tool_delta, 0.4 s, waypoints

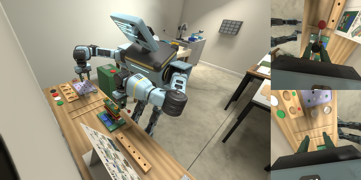R -378 541 886, 0 100 2, 76 -1 65, 46. L -56 560 611, 1 100 -2, -76 -1 -65, 27. Base. Camera 761, 3 58 82, 100 -5 0

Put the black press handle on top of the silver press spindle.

R500500500500500500500 L413511463500499499492 B500500500
